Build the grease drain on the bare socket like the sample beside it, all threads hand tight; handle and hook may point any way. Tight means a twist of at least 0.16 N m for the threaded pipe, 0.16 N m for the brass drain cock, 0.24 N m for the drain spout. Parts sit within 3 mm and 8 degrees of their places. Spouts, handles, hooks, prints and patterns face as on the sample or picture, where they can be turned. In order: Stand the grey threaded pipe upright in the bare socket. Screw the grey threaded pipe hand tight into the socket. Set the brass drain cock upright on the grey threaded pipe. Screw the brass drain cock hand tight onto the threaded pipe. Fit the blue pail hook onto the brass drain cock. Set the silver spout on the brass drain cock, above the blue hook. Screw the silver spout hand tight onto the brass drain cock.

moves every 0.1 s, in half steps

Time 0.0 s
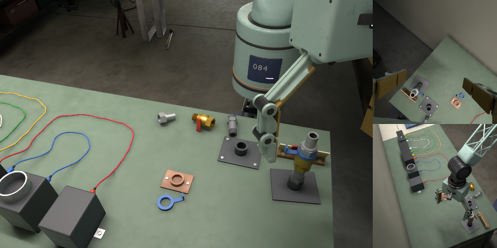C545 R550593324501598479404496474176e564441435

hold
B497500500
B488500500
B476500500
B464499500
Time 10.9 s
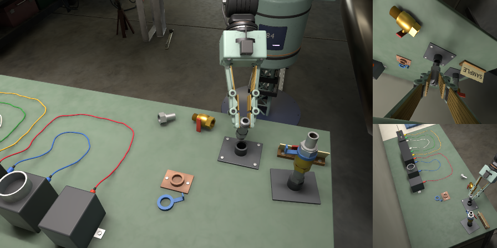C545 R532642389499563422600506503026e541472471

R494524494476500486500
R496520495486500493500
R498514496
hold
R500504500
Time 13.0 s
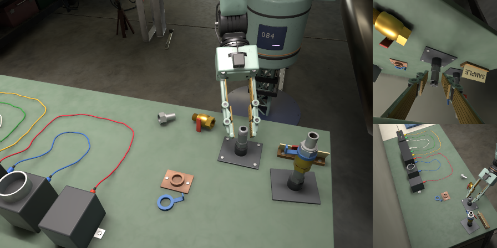C545 R531650388502554416600499503048e531487463

hold
R500500500502500501500
R501498498507500504500
R499496497514500507500
R501494496526500512500
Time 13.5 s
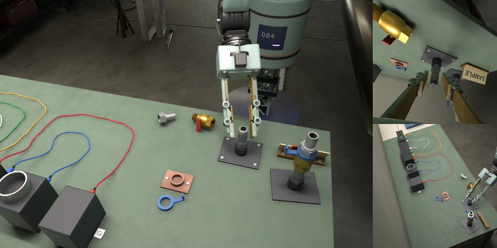C545 R531650388501559419600503503048e534484464

R501494496532500517500
R502494497535500519500
R501494496538500518500
R502492494538498518500
R502494494538494518500
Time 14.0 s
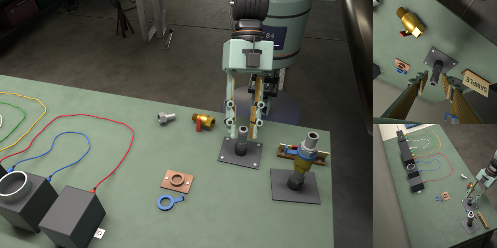C545 R531649386492580441598517509048e550469469

R501498496539492517500
R502496494539490514500
R502498494537490510500
R497498493533490508500
R494500494533486505500
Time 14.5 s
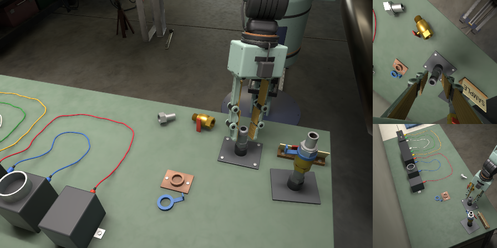C545 R532649385488594467595521525048e560467469

R494498494533482501500
R497502493533478498500
R501504496532476495500
R498504496529478493500
R498504496524480489500
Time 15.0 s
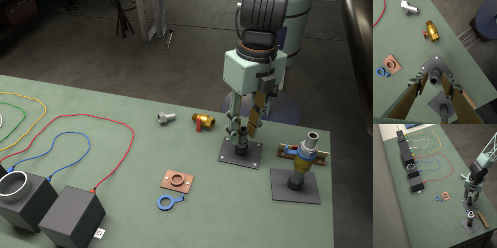C545 R531649384496600494588507548048e559473462

R499502497516484491500
R500502500509488494460
R500502500504496498460
R500500500503504499460
R500502500500512500460
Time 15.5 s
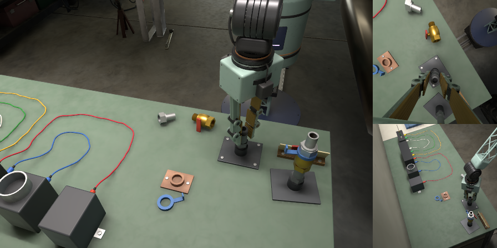C545 R531649383500600501586500552028e556478459

R500500500500522500465
R500500500500548500500
R500502500500570500500
R500502500500580500500
R500502500500582500500
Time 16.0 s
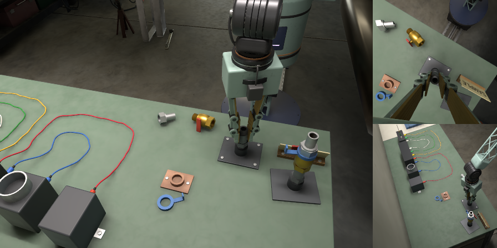C545 R531649383500600500600500500025e556478459

R500502500500582500500
R500500500500582500500
R500500500500580500500
R500500500500582500500
R500500500500582500500
